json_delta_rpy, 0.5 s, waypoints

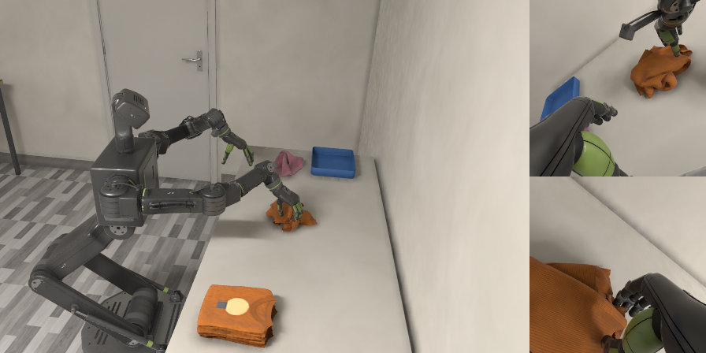R 638 52 834, 1 -1 -100, 98 -21 1, 41, tips 15 19 124, 21 75 125, 4 75 125, -12 76 122, -27 78 109. L 413 270 952, 0 0 -100, -100 0 0, 96, tips 15 12 123, 21 -106 124, 4 -106 125, -13 -107 122, -28 -104 102. Base. Camera 519 -1486 1827, 1 88 -47, 100 1 4

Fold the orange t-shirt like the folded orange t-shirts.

{"right": {"position": {"x": 0.2, "y": 0.9, "z": -6.4}, "thumb": {"thumb_x": 0.0, "thumb_y": -0.2, "thumb_z": 0.0}, "index": {"index_x": 0.0, "index_y": 0.1, "index_z": 0.0}, "middle": {"middle_x": 0.0, "middle_y": -0.1, "middle_z": 0.0}, "ring": {"ring_x": 0.0, "ring_y": -0.2, "ring_z": 0.0}, "little": {"little_x": 0.1, "little_y": 0.1, "little_z": 0.0}}, "left": {"position": {"x": -0.1, "y": -0.2, "z": 0.1}, "rotation": {"roll": 0.1, "pitch": -0.1, "yaw": 0.0}}}
